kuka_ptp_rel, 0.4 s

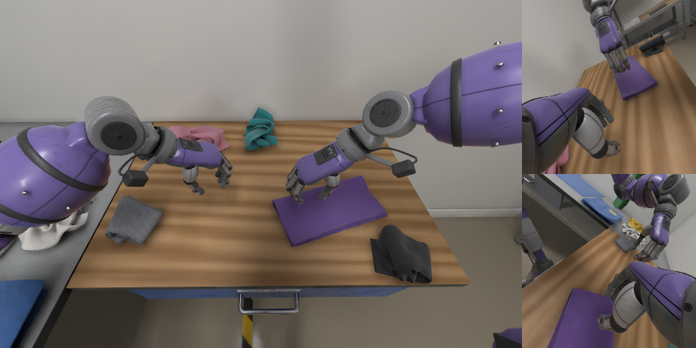R joints -40 136 44 110 133 -34 -63, 430 -114 907, 1 -5 -100, -6 100 -5, 34, tips 15 22 124, 21 71 125, 4 71 125, -12 72 122. L joints 66 48 -41 119 71 -73 -10, 451 112 920, 0 0 -100, -47 88 0, 35, tips 15 -22 124, 21 -72 125, 4 -71 126, -12 -72 122. Torso joints 423. Base. Head 0 50. Camera 166 0 1300, 64 0 -77, 0 -100 0

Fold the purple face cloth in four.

R: PTP_REL {A1 -7.08, A2 7.35, A3 4.43, A4 -2.53, A5 -4.77, A6 -1.68, A7 -1.64}
R: GRIP(34.5)
L: PTP_REL {A1 -1.79, A2 3.76, A3 2.37, A4 -1.01, A5 2.56, A6 1.76, A7 -2.14}
L: GRIP(34.9)
SET_torso({t1 1.8})
